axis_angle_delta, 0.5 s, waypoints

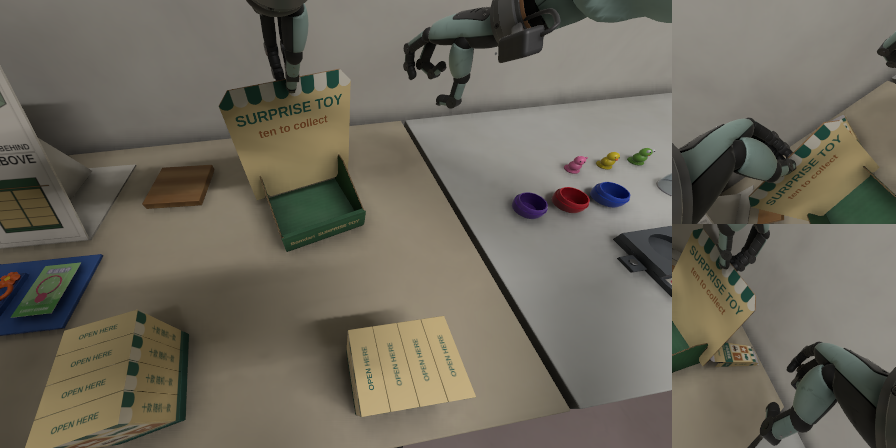R 667 -103 159, 19 15 -97, 76 60 24, 30, tips 13 10 91, 13 68 91, 6 37 63. L 608 75 198, 12 5 -99, -89 -44 -13, 0, tips 13 -38 103, 18 -48 104, 4 -48 104. Base. Head 3 29. Camera 297 4 326, 60 4 -80, 4 -100 -2

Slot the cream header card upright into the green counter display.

right position: 0.0 0.0 0.0; rotation: -0.35 -0.94 0.02 0.1; thumb: 0.0 0.0 0.0; index: 0.0 0.0 0.0; middle: 0.0 0.0 0.0
left position: 0.0 0.0 -2.4; rotation: -0.16 -0.79 -0.60 0.2; gripper: 0.0; thumb: 0.1 -1.1 -0.4; index: 0.0 0.6 -0.2; middle: 0.0 0.4 -0.1
base: 0.0 0.0 0.0
